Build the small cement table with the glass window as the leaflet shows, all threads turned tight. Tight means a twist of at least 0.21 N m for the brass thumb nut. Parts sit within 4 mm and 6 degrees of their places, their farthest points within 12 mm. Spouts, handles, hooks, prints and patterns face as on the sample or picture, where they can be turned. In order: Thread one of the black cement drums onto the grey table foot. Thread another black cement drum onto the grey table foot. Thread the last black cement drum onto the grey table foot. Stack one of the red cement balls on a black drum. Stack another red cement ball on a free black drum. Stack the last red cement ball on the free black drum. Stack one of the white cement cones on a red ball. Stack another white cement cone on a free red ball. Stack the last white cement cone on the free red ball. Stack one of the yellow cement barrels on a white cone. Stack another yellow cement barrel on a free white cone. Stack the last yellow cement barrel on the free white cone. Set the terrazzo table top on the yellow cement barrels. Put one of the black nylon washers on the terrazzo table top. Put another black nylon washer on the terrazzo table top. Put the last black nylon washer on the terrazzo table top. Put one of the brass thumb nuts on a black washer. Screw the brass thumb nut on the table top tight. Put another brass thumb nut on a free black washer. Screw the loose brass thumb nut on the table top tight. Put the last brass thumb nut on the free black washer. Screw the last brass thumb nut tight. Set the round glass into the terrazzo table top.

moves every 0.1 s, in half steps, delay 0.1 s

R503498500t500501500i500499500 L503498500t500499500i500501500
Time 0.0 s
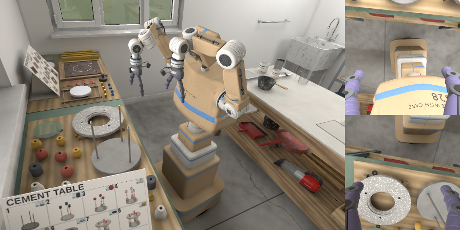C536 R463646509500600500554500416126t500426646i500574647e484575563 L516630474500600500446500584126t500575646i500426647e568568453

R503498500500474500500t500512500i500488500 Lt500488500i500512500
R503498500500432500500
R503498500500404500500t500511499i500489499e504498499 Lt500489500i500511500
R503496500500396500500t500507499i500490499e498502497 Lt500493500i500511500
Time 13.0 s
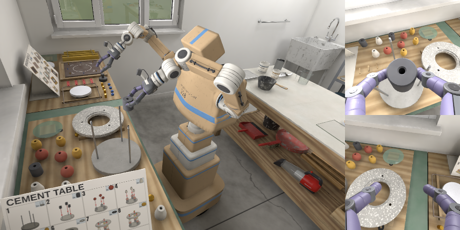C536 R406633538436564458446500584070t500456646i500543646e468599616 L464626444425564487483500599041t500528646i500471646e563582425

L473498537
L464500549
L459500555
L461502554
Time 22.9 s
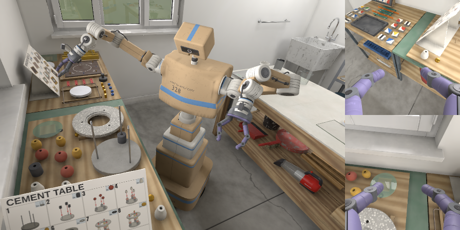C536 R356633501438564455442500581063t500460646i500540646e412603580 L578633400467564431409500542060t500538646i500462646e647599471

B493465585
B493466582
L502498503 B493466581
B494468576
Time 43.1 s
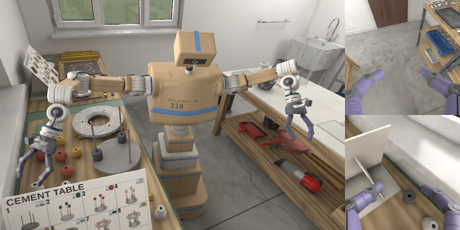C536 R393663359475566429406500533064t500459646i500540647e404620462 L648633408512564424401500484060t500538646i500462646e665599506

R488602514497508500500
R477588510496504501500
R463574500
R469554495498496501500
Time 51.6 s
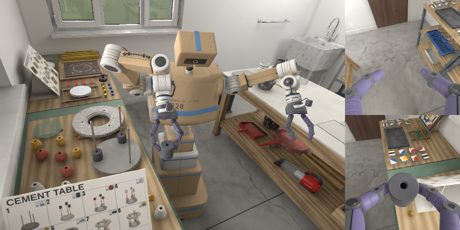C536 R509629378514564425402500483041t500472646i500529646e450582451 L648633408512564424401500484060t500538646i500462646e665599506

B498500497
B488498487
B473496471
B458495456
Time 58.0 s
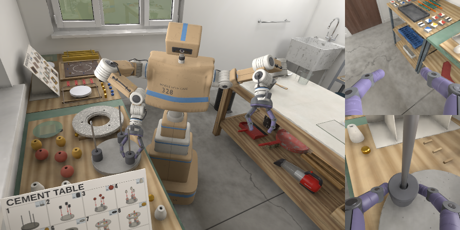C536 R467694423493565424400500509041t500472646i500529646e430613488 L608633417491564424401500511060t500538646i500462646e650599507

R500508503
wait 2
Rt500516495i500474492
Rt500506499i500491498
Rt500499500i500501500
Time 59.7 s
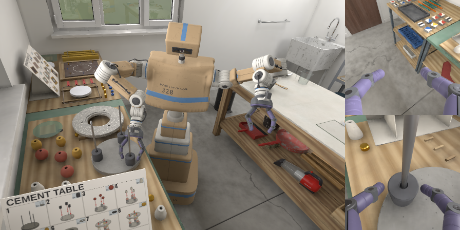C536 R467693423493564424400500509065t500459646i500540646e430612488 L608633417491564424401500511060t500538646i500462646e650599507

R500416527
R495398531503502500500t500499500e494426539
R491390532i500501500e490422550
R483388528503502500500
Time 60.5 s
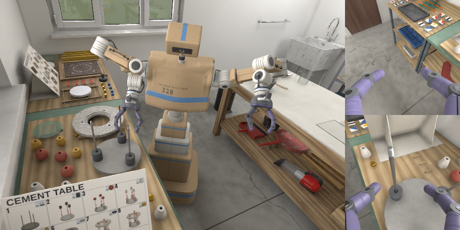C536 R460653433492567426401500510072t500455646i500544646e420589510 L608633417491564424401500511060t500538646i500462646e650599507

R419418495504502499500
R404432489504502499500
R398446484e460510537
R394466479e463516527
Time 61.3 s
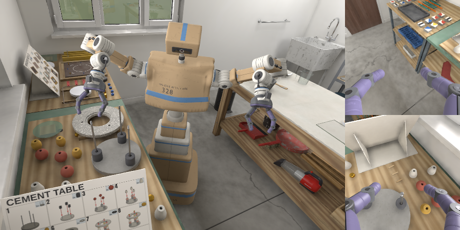C536 R420635425493570429401501511072t500455646i500544646e402596523 L607633417491564424401500511060t500538646i500462646e650599507

R408554474494494502500
R421572474494492502500
R436586478494492502500
R454598482493492500500
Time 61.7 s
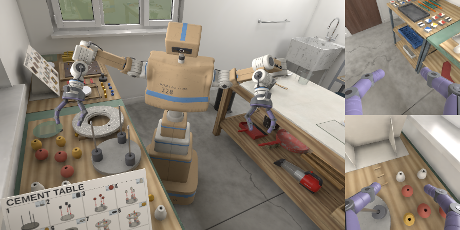C536 R401648419496569427400500505072t500455646i500544646e395608524 L607633417491564424401500511060t500538646i500462646e650599507

R471604484493490500500
R484608485493490500500
R495608484493492500500
R504604482494494499500e500542477
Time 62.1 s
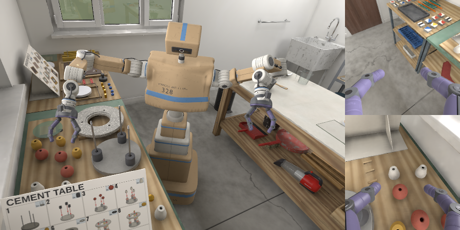C536 R395671415501566425400500499072t500455646i500544646e391620523 L607633417491564424401500511060t500538646i500462646e650599507

R508594481
R508566484497498500500
R507540490
R505516496
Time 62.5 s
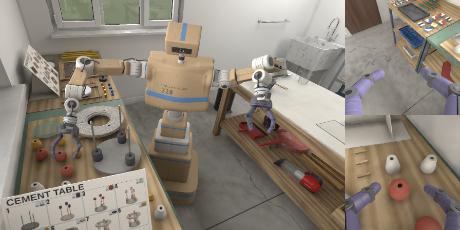C536 R395688411503564423400500497072t500455646i500544646e392626518 L607633417491564424401500511060t500538646i500462646e650599507

hold
hold
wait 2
R503496500
R504494502
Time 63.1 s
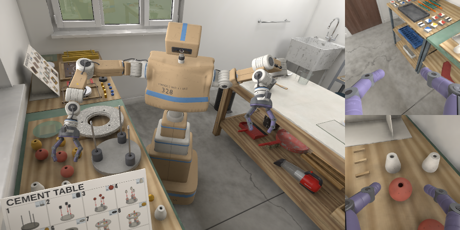C536 R395690410503564423400500496072t500455646i500544646e392626518 L607633417491564424401500511060t500538646i500462646e650599507

hold
R501496502
hold
hold
R502506499
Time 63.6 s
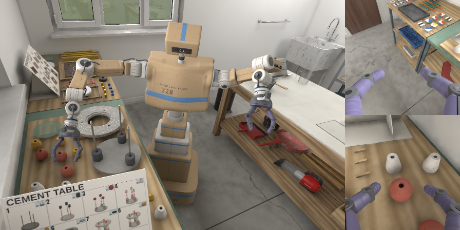C536 R396690410503564423400500496072t500455646i500544646e392626518 L607633417491564424401500511060t500538646i500462646e650599507

R504518495
R506530491
R506540488
R503540488
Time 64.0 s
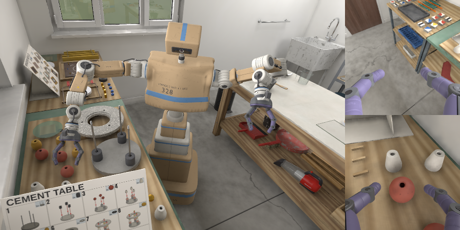C536 R396696408503564423400500496072t500455646i500544646e394629515 L607633417491564424401500511060t500538646i500462646e650599507

R502538489
R501530492
R501522494
R502510499
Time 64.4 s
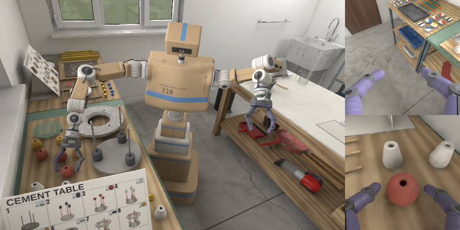C536 R397704406503564423400500496072t500455646i500544646e396633511 L607633417491564424401500511060t500538646i500462646e650599507

hold
hold
R501496502
Rt500505500i500495500
hold
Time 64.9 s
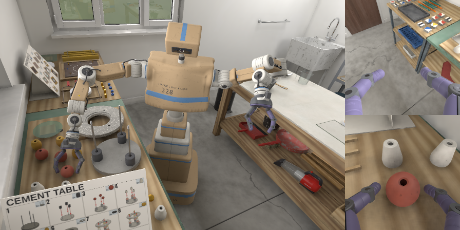C536 R397704405503564423400500496068t500457646i500542646e396634511 L607633417491564424401500511060t500538646i500462646e650599507

Rt500505500i500495500
Rt500505500i500495500
Rt500505500i500495500
Rt500505500i500495500
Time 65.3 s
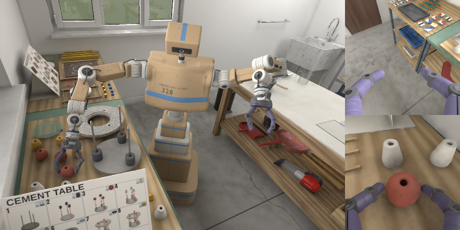C536 R397704405503564423400500496058t500463646i500537646e396634511 L607633417491564424401500511060t500538646i500462646e650599507

Rt500505500i500495500
Rt500505500i500495500
Rt500503499i500494499
Rt500511497i500482496
Rt500520495i500470491
Rt500522494i500467490
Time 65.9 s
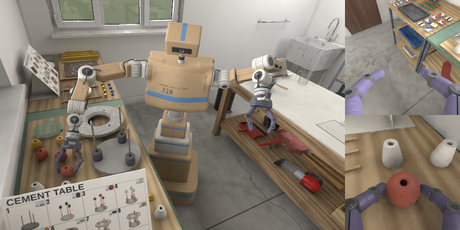C536 R397704405503564423400500496051t500467645i500534646e396634510 L607633417491564424401500511060t500538646i500462646e650599507

Rt500523493i500467489
hold
hold
R502484503i500467489
R504468502
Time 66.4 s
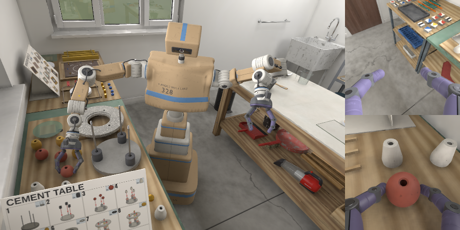C536 R397704405503564423400500496049t500468645i500533646e396633511 L607633417491564424401500511060t500538646i500462646e650599507

R510442500500504500500
R516422501500508500500
R522404499500508500500
R525392497500508500500
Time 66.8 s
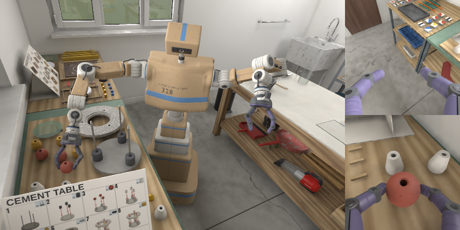C536 R399692405500564423400500500049t500468645i500533646e395626513 L607633417491564424401500511060t500538646i500462646e650599507

R526390498500508500500
R526392501
R525390504e519444498
R526390508e522442499
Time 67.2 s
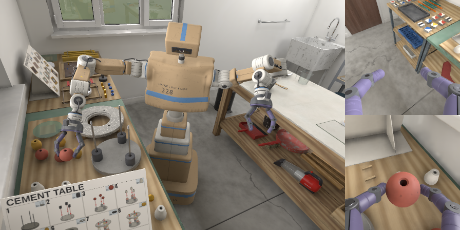C536 R404670405497564423400500504049t500468645i500533646e397615514 L607633417491564424401500511060t500538646i500462646e650599507

R526390518500496500500
R525394527500490500500
R526400538500488500500
R529404546500488500500
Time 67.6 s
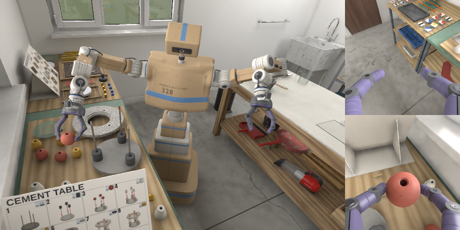C536 R409648409500564423400500500049t500468645i500533646e399605518 L607633417491564424401500511060t500538646i500462646e650599507

R533416548
R533426541
R526448528
R517466520
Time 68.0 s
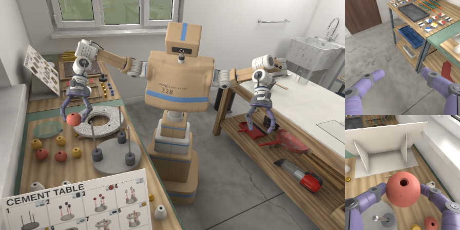C536 R415632417503564423400500496049t500468645i500533646e400599523 L607633417491564424401500511060t500538646i500462646e650599507

R507484510
hold
hold
R501498504
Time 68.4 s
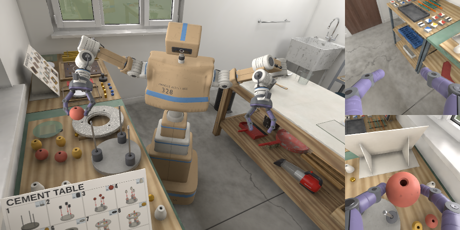C536 R417629419503564423400500496049t500468645i500533646e400598523 L607633417491564424401500511060t500538646i500462646e650599507

hold
hold
R511496512
R523498520
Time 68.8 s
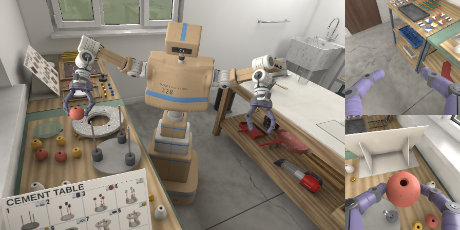C536 R418629420503564423400500496049t500468645i500533646e400598524 L607633417491564424401500511060t500538646i500462646e650599507

R537502533
R544508539
R535518531
R519526518
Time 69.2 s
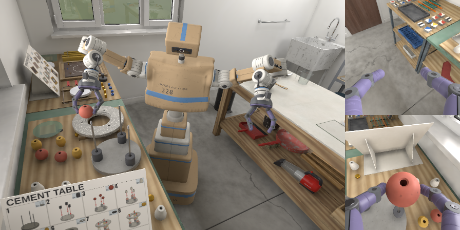C536 R425632426503564423400500496049t500468645i500533646e398599526 L607633417491564424401500511060t500538646i500462646e650599507

R506530508e496506501
R502528503
R500522503
R500522503
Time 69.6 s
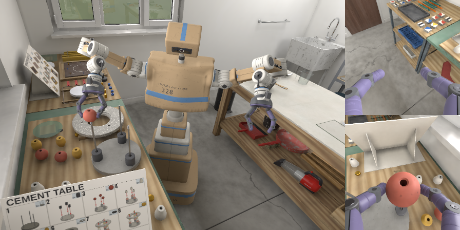C536 R426638427503564423400500496049t500468645i500533646e397601527 L607633417491564424401500511060t500538646i500462646e650599507

R500524503
R500532503
R501548502
R500564503
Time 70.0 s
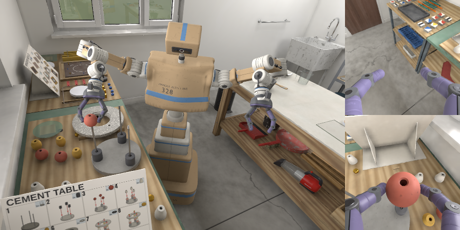C536 R426646426503564423400500496049t500468645i500533646e395604526 L607633417491564424401500511060t500538646i500462646e650599507

R501574504
R502576503
R501574502
R500576503
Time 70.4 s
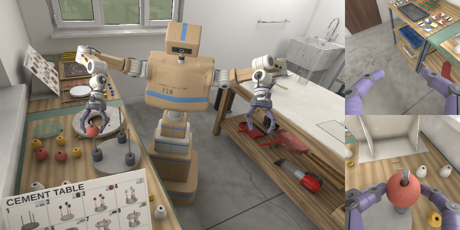C536 R426663426503564423400500496049t500468645i500533646e392612525 L607633417491564424401500511060t500538646i500462646e650599507

R501576504e496528488
R501574504
R500564503
R500556503
